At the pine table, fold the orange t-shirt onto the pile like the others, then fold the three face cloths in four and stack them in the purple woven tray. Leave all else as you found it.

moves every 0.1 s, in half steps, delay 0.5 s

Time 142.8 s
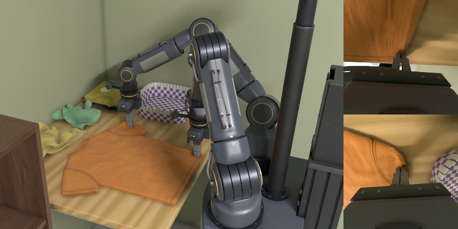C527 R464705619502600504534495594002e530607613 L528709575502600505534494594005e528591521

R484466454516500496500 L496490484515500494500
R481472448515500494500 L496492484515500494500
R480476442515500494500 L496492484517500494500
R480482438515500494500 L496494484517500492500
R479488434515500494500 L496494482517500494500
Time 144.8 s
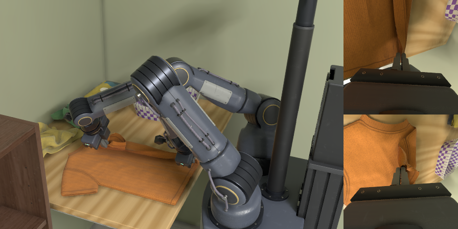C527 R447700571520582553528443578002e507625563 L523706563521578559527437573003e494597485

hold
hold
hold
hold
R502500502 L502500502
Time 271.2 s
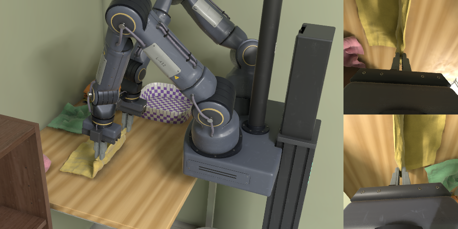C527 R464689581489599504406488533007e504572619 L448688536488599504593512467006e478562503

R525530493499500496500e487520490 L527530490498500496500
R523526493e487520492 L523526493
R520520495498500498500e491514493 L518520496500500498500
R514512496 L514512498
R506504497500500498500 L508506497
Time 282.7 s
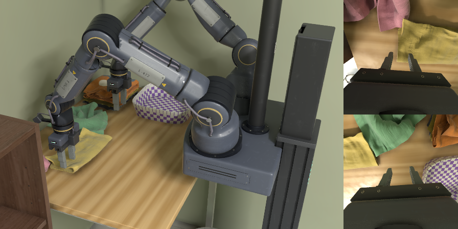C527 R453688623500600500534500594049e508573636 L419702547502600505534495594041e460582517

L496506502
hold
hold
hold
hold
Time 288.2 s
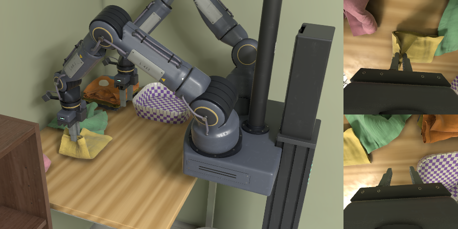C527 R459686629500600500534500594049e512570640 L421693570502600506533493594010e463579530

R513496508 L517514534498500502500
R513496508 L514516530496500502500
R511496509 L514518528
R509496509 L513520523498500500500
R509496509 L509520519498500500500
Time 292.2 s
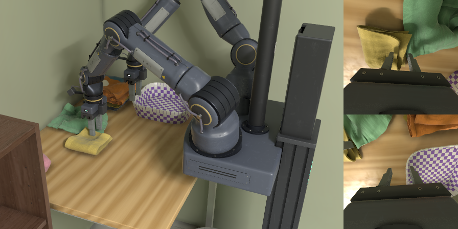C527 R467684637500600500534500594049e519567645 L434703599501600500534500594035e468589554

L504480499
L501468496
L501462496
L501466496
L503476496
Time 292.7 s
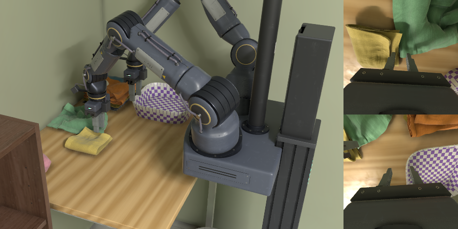C527 R467684637500600500534500594049e519567645 L436703604500600500534500594030e469590558

L502486498
hold
hold
hold
hold
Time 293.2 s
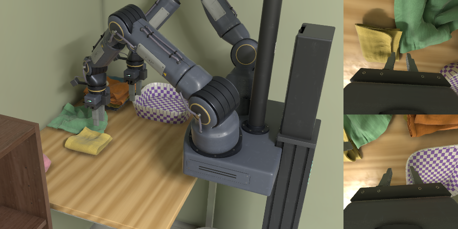C527 R467684637500600500534500594049e519567645 L436695604500600500534500594030e471585556

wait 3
R497500492500500500503 L498496486500502500500
R492500483 L497492474500506500500
R482502470 L493486459500510500500
R473504461500500500505 L489482445500512500503
R466504452 L485480429500514500500
R463506444 L484478421500516500500
R460506441 L483478417500518500500
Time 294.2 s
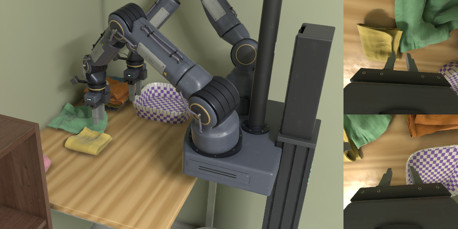C527 R467684636500600500534500594049e519567645 L436694603500600500534500594030e471584555

R458506439502500502500 L483478417500518500500
R460506441 L484482421500516500500
R463508444500500500503 L487486427498514500500
R463510444500500500500 L487488429498514500500
R462510442502500500500 L487492431500514500500e495494446
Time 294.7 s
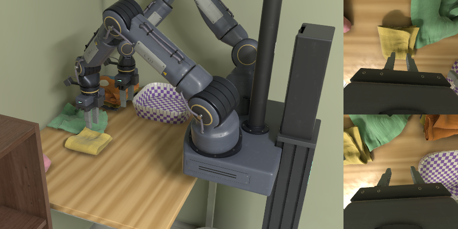C527 R460685627500600499534500594054e512570639 L433690589500600500544500590030e469577543

R458512437506500499500 L487492427500514500500e495496444
R455516433508500499500 L488494425500516500500
R453518430510498497500 L488494423500516500500
R455518433510500497500 L487494427500514500500
R457516435510500499500 L487494431498512500500
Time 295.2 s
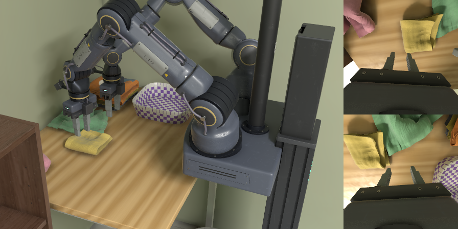C527 R449688611501600500534499594054e502576628 L428685568500600500557500582033e469571527

R460516439510500499500 L489494433498512500500
R465514448508500497500 L493496444500512500500
R472512457508500497500 L494496456500508502500
R480508468 L496496468500506502500
R488504481502500500500 L499496480500504500500
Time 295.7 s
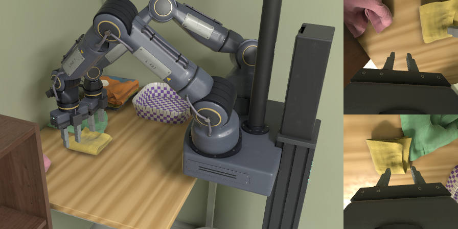C527 R435693591503600508534491594057e493589610 L424684545500600501570499572033e469570512

R495502493 L501496492
hold
hold
hold
hold
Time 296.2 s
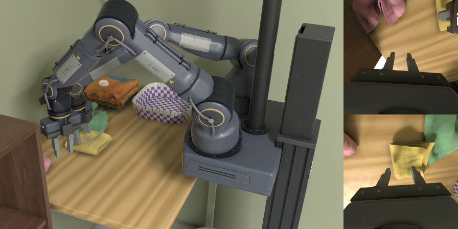C527 R426697577506599516533483593057e488605595 L421683531500600501576500565033e470569503

hold
R504498503 L502498504
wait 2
R502498502
hold
R502498502502500502497
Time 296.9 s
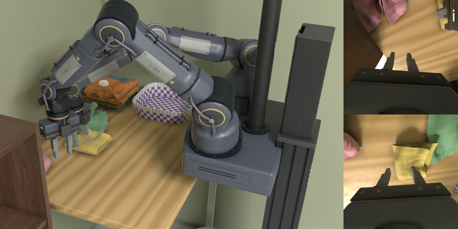C527 R425697576506599516533483593057e488607594 L421683530500600500576500564033e470569502

R502504502 L504498501
R502512502
R501518504500500500496
R501520506502500500495
R501520506
R501522506500500500497
R501518504500500500500
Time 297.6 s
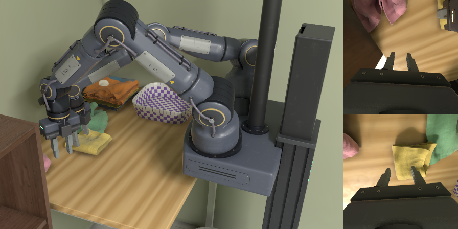C527 R425698576506598517533482593055e488607593 L421683530500600500576500564033e470569503

R501514504502500500500
R502508502
hold
hold
hold
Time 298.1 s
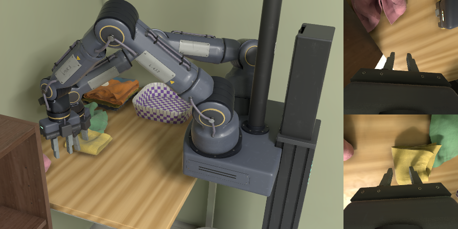C527 R425704577506598518533481592046e487612593 L421683530500600500576500564033e470569503

R502500502
R502506502
R502510502
R504508501
R504506501
R502504502
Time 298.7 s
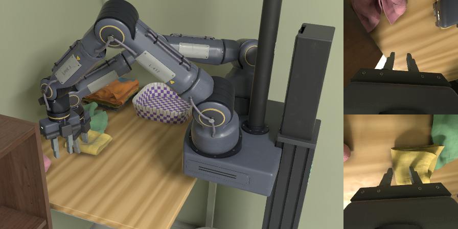C527 R424706577506598519533480592046e487614592 L421683530500600500576500564033e470569503

hold
R504502501
R504504501
hold
hold
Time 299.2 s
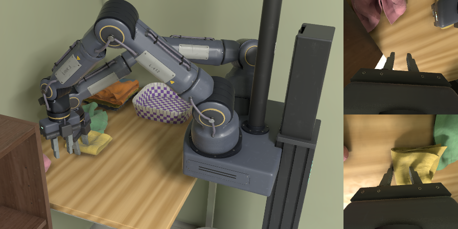C527 R424708578506598519533480592046e487616592 L421683530500600500576500564033e470569503

hold
R504502501498500500495
R505504505
R505504507500500500490
R505504507
R504506503498500500495
R505506505
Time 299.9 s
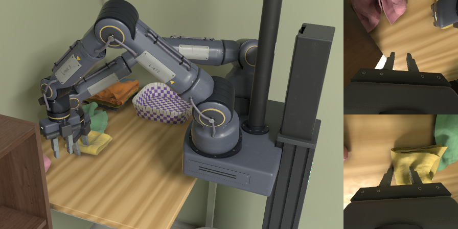C527 R424708578506598519533480592046e487616592 L421683530500600500576500564033e470569503

R505504505498500500494
R507506507
R507506507500498500494
R507506509
R507506507498500500494
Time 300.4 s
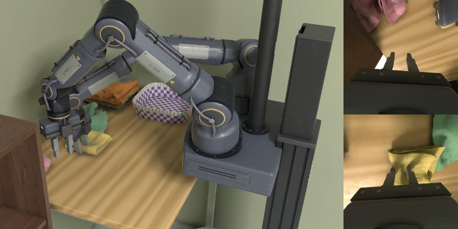C527 R425708579506598519533480592032e487616593 L421683530500600500576500564033e470569503

R507506509
R507506507500500500491
R507506507500500500491
R507508505498500498494
R506506503500500498495
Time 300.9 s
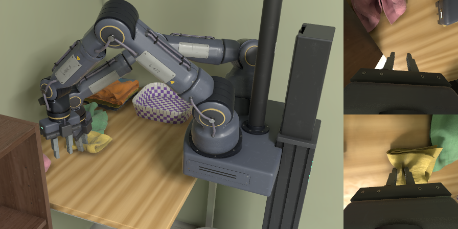C527 R425708580506598519533480592018e487614594 L421683530500600500576500564033e470569503

R506506503500500500495
R506506501500500500495
R506506501500500498495
hold
hold
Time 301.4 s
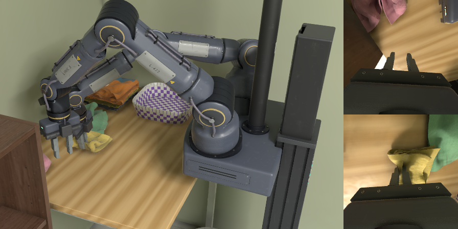C527 R425708581506598518533481592009e487613595 L421683530500600500576500564033e470569503

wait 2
R504492501502500500500
R506482501504500498500
R508466501506500497500
R508448503510500497500
R510434503512500496500
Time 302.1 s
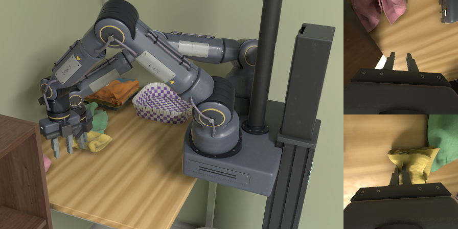C527 R425708581506598519533480592009e487613595 L421683530500600500576500564033e470569503

R510432503511500494500
R510436503511500494500
R513446504509500495500
R517452510508500497500
R523458519508500497500
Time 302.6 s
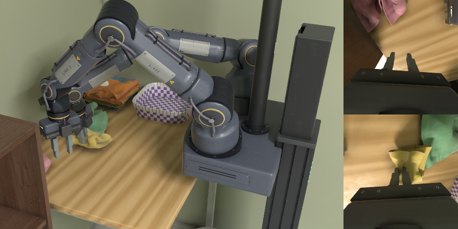C527 R426701582508597523533475591009e488609593 L421683530500600500576500564033e470569503

R530460532506500497500
R540460543506500497500
R547460554506502499500
R552464562506502499500
R555466567506500497500
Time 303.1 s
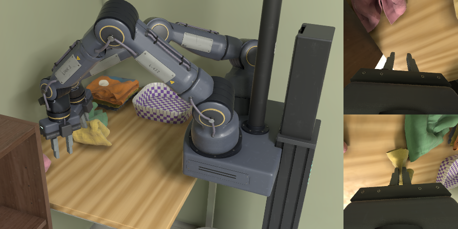C527 R429685583511594532532466589009e490600591 L421683530500600500576500564033e470569503

R560468571
R562472573504500498500
R560478571504500498500
R557484567e534462544
R557490565
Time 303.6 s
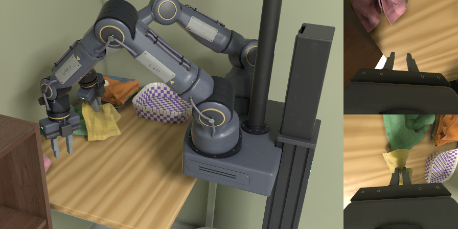C527 R439674595513592536532462587009e497582598 L421683530500600500576500564033e470569503

R557494563
R557498563
R561502567
R561502569
R565502568
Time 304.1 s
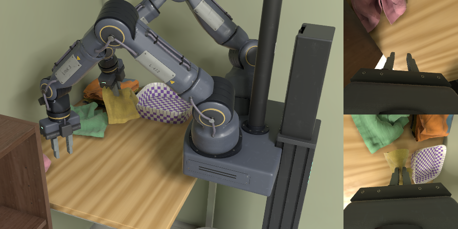C527 R455668614514591539531459586009e507567610 L421683530500600500576500564033e470569503

R568504572
R566506570502500500500
R563506568
R559506563
R554506558
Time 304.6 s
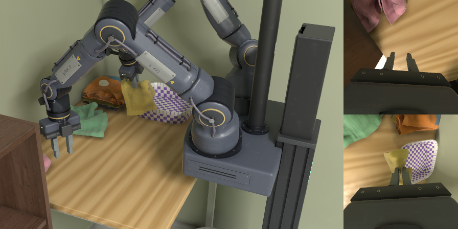C527 R470668632514591538531459586009e517559620 L421683530500600500576500564033e470569502

R547504548
R539502539
R528502527
R518500518
R509500509
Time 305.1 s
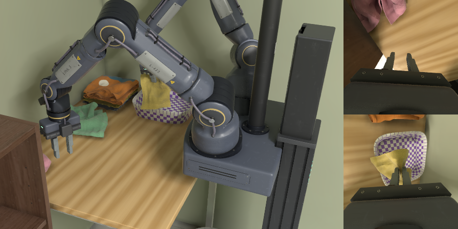C527 R487670651514591539531459586009e527554629 L421683530500600500576500564033e470569503

hold
R502498500
R502498500502500500500
hold
hold
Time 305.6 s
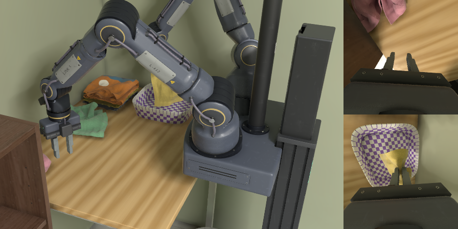C527 R496671661514591539531459586009e532553633 L421683530500600500576500564033e470569503

hold
hold
hold
hold
hold
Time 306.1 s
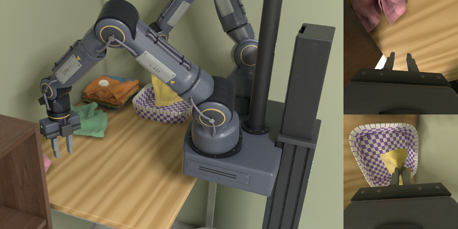C527 R497671661514591539531458586009e532553633 L421683530500600500576500564033e470569503

hold
hold
hold
hold
hold
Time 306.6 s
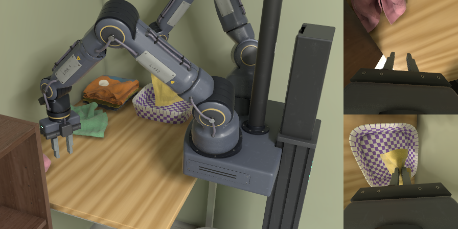C527 R497671661514591539531458586009e532553633 L421683530500600500576500564033e470569503

hold
hold
hold
hold
hold
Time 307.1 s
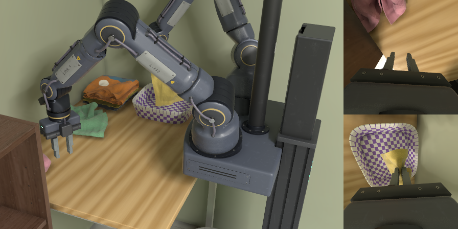C527 R497671661514591539531458586009e532553633 L421683530500600500576500564033e470569503

hold
hold
hold
hold
R502500502
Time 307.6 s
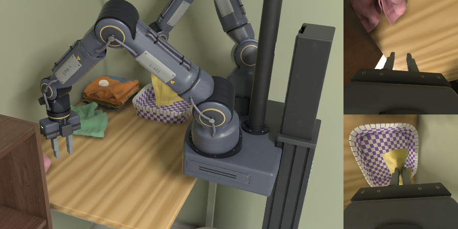C527 R497671661514591539531458586009e532553633 L421683530500600500576500564033e470569503

R506502513502500500500
R512506527504500498500
R516514542508500497500
R519520552508500497500
R516524548508500499500
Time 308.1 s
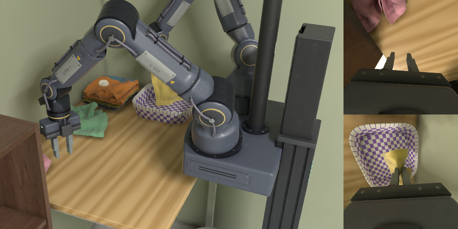C527 R497671661514591539531458586009e532553633 L421683530500600500576500564033e470569503

R515526536506500499500
R509528519
R505532507
R502534502
R502532500
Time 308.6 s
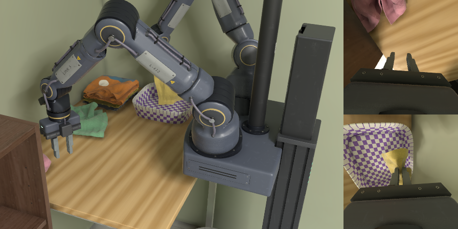C527 R499674670516589542530455584009e530555635 L421683530500600500576500564033e470569503

R499528494
R496522488498500500500
R493516479496500502500
R492514473494500503500
R492514469494500503500
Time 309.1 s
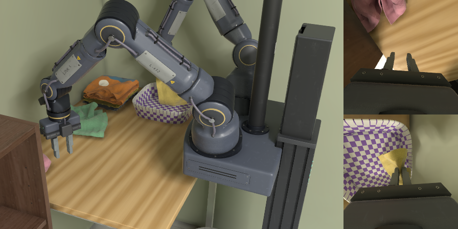C527 R501683675516588544530453583009e522560636 L421683530500600500576500564033e470569503

R490516471492500503500
R493518475492500503500
R493522479492500503500
R493524479490500503500
R495524478490500503500
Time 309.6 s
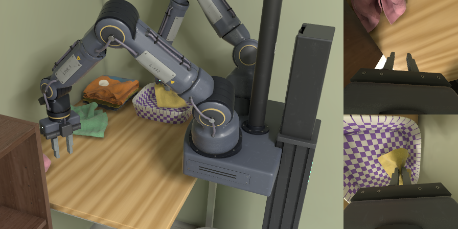C527 R499689671515590542530456584009e517564636 L421683530500600500576500564033e470569503

R496522482491500505500
R496522482489500506500
R496522482488500504500
R496520484490500503500
R496518486490500503500
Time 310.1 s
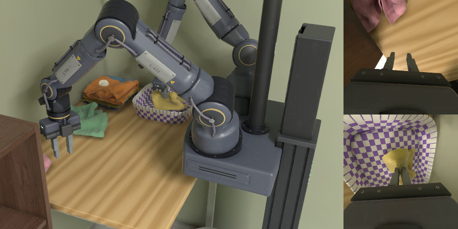C527 R497695664513593535531463587009e514567636 L421683530500600500576500564033e470569503

R498516486490500503500
R499514490
R499510492496500502500
R499504496496500502500
hold
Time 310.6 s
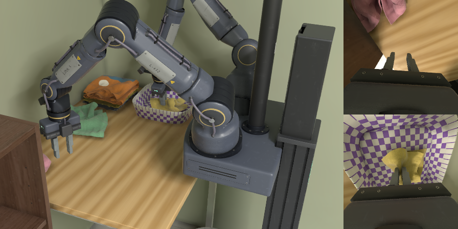C527 R495701659510596527533471590009e512570639 L421683530500600500576500564033e470569503

hold
hold
hold
R502502498
hold
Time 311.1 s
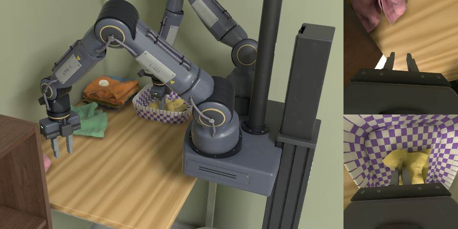C527 R494705657508597522533476591009e511572641 L421683530500600500576500564033e470569503

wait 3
R502500498498500500510
R499500496498500500514
R499498496
R499498494498498502522
R501500494
R499500494498500500509
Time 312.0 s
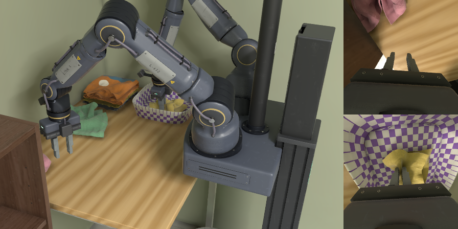C527 R494705657508597522533477591009e511572641 L421683530500600500576500564033e470569503

R499498490
R499498490498500500508
R499498490
R499496492498500502500
R499488492496500502500
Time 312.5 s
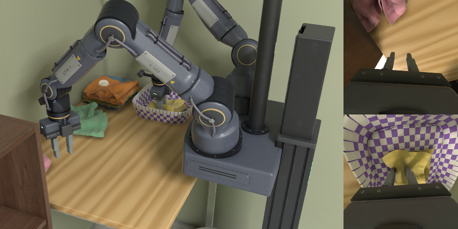C527 R494705656507597521533478592031e511572641 L421683530500600500576500564033e470569503

R499476494494500501500
R497464494494500501500
R495456495492500503497
R494446497489500506500
R488438498487500506500
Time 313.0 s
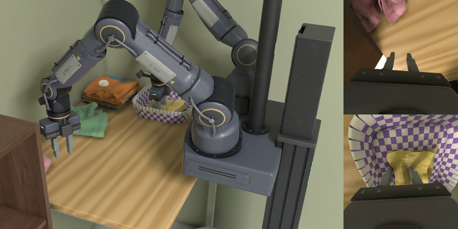C527 R493704653507598519533479592048e512572641 L421683530500600500576500564033e470569503

R481434496487500506500
R480434499485500506500
R484442498486500504496
R488460500490500503500
R494480499
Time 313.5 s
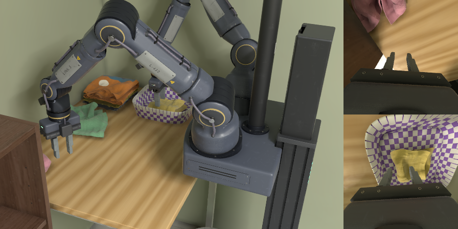C527 R491694652504599512533487593048e523565647 L421683530500600500576500564033e470569502

hold
hold
hold
R500500500498498500500 L502498502500502500500
R496498501498494500500 L503498506
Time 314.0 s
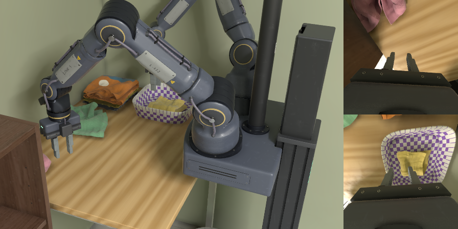C527 R486678651500600500533500594041e537560652 L421683530500600500576500564033e470569503

R494498503500490500500 L506500513500504500500
R490498501500486500500e496508513 L509500519500508500500
R486498502500482502500 L511500523500510502500
R484498502500478502497 L512498527500510502500
R480498503498474502500 L512498533500512500500
R478496503498470502500 L515500536500514500500
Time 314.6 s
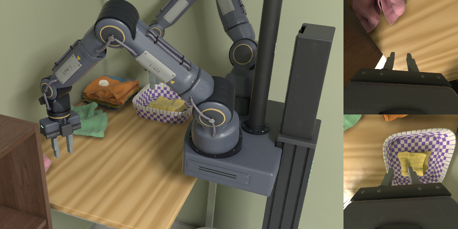C527 R486678651500600499531501595041e538560652 L421683531500600500577500564033e470569503

R478498503498468500500 L515502538500514500500
R474498503500466502500 L516500542500514502500
R474498503500466502500 L516500542500516502500
R474496503498466502500 L518500546500516500500
R472496504498466502500 L516500544500516500500
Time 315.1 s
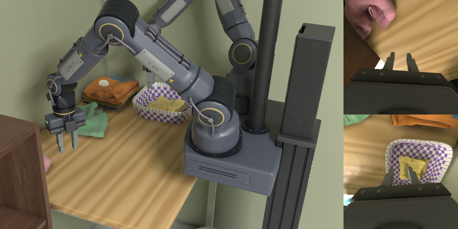C527 R481677652499600498513502599038e536562655 L424683538500600500583500556033e470569506

R472498504498464502500 L516500544500516502500
R474498501500466502500 L516500542500514502500
R476498503500468502500 L516500542500514500500
R476498501500468502500 L515500540500514500500
R476498501501470504500 L515502538500512502500
